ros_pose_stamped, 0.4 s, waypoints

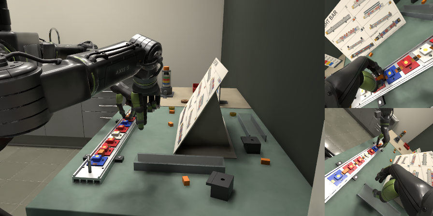R 402 -206 130, -1 -2 -100, 18 98 -2, 26, tips 15 26 124, 23 67 125, 6 68 125, -10 40 66, -21 39 60. L 396 126 47, 0 -1 -100, -93 36 -1, 9, tips 15 -33 124, 24 -57 125, 5 -56 125, -10 -43 56, -22 -41 51. Base. Camera 306 -889 368, 22 94 -28, 97 -22 0
right_pose: {position: {x: 0.4021, y: -0.2065, z: 0.1296}, orientation: {x: -0.092, y: -0.996, z: 0.011, w: 0.002}}
right_gripper: {position: 0.0263}
right_thumb: {thumb_x: 0.0146, thumb_y: 0.0263, thumb_z: 0.1239}
right_index: {index_x: 0.0235, index_y: 0.0674, index_z: 0.1253}
right_middle: {middle_x: 0.0063, middle_y: 0.0678, middle_z: 0.1254}
right_ring: {ring_x: -0.0099, ring_y: 0.0404, ring_z: 0.0660}
right_little: {little_x: -0.0215, little_y: 0.0386, little_z: 0.0599}
left_pose: {position: {x: 0.3961, y: 0.1258, z: 0.0471}, orientation: {x: 0.568, y: -0.823, z: 0.004, w: 0.001}}
left_gripper: {position: 0.0087}
left_thumb: {thumb_x: 0.0152, thumb_y: -0.0333, thumb_z: 0.1239}
left_index: {index_x: 0.0241, index_y: -0.0575, index_z: 0.1251}
left_middle: {middle_x: 0.0052, middle_y: -0.0564, middle_z: 0.1255}
left_ring: {ring_x: -0.0104, ring_y: -0.0426, ring_z: 0.0556}
left_little: {little_x: -0.0218, little_y: -0.0414, little_z: 0.0509}
base: {forward: 0.0000, left: 0.0000, turn_left: 0.000}

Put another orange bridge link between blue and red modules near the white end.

right_pose: {position: {x: 0.4017, y: -0.2065, z: 0.1298}, orientation: {x: -0.092, y: -0.996, z: 0.011, w: 0.002}}
right_gripper: {position: 0.0264}
right_thumb: {thumb_x: 0.0147, thumb_y: 0.0263, thumb_z: 0.1239}
right_index: {index_x: 0.0239, index_y: 0.0679, index_z: 0.1252}
right_middle: {middle_x: 0.0063, middle_y: 0.0682, middle_z: 0.1254}
right_little: {little_x: -0.0212, little_y: 0.0386, little_z: 0.0600}
left_pose: {position: {x: 0.3955, y: 0.1260, z: 0.0413}, orientation: {x: 0.568, y: -0.823, z: 0.004, w: 0.001}}
left_gripper: {position: 0.0000}
left_thumb: {thumb_x: 0.0171, thumb_y: -0.0533, thumb_z: 0.1168}
left_index: {index_x: 0.0223, index_y: -0.0478, index_z: 0.1213}
left_middle: {middle_x: 0.0055, middle_y: -0.0460, middle_z: 0.1203}
left_ring: {ring_x: -0.0106, ring_y: -0.0428, ring_z: 0.0552}
left_little: {little_x: -0.0214, little_y: -0.0413, little_z: 0.0508}
base: {forward: 0.0001, left: 0.0001, turn_left: 0.000}
